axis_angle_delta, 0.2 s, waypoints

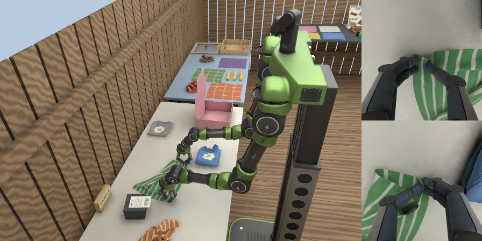R 551 -168 14, 0 0 -100, -96 -29 0, 0, tips 0 -8 141, 12 10 143, -12 10 143. L 574 141 17, 0 0 -100, 95 -31 1, 13, tips 0 16 145, 12 -14 146, -12 -14 146. Base. Camera 152 1161 1299, 24 -79 -56, -97 -24 -7

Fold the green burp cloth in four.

right position: -0.3 -0.1 -0.1; gripper: 0.0; thumb: 0.0 1.4 -0.6; index: 0.0 -1.2 -0.4; middle: 0.0 -1.2 -0.4
left position: -0.4 0.2 -0.3; rotation: 0.24 0.97 -0.02 0.2; gripper: 0.0; thumb: 0.0 -1.6 -0.7; index: 0.0 1.2 -0.4; middle: 0.0 1.2 -0.4
base: 0.0 0.0 0.0
